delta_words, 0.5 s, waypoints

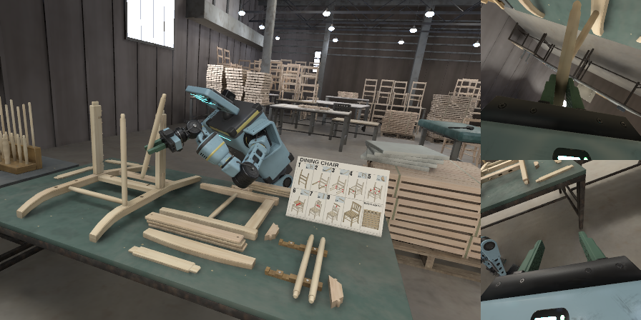R -446 504 2387, -44 49 -75, -86 0 50, 68. L -349 299 1163, -76 38 -52, 64 32 -70, 20. Base. Camera 1182, 2 26 97, 100 -8 0

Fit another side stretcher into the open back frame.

R right 0 L left 41 down 39 away 26 tipnear 12 cw 17 tipright 13 close 20 B500500500
